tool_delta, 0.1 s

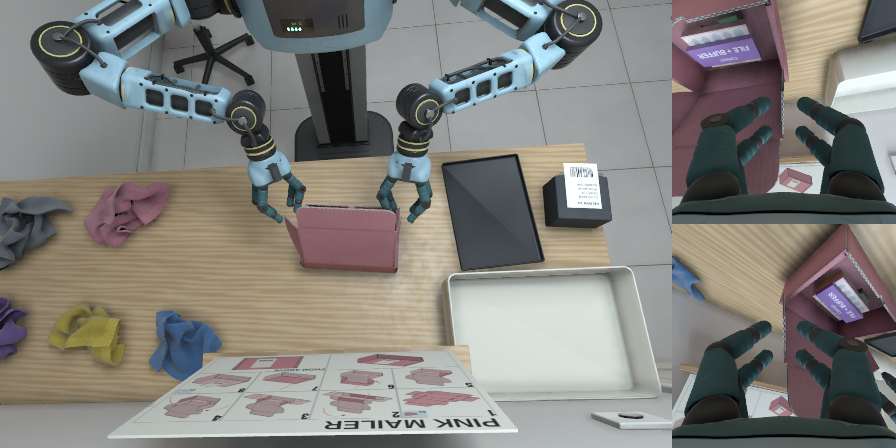R -182 791 260, 17 78 -60, 82 22 52, 25, tips 19 -20 131, 19 21 131, -19 21 131, -19 -21 131. L 71 794 252, -11 76 -64, 97 -7 -24, 26, tips 19 21 131, 19 -21 131, -19 -22 131, -19 22 131. Base. Camera 1793, -8 96 27, 100 9 0

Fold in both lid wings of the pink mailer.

R499502523500500502492t500506500i500495500m500495500r500505500 L499501523500500499492t500495500i500505500m500505500r500496500 B500500500
